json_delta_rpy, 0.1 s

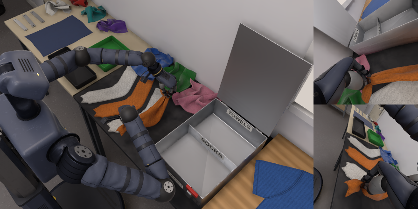R 381 -58 921, 0 0 -100, 47 88 0, 0, tips 14 39 124, 22 50 126, 4 51 125, -13 47 122, -28 49 109. L 643 -72 920, 0 0 -100, -46 89 0, 0, tips 15 -38 125, 22 -51 126, 4 -51 125, -12 -47 122, -28 -49 110. Base. Camera -26 -738 2062, 41 46 -79, 73 -68 -1

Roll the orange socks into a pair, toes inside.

{"right": {"position": {"x": 1.6, "y": 11.9, "z": 4.1}}, "left": {"position": {"x": 1.6, "y": 11.7, "z": 3.1}}}
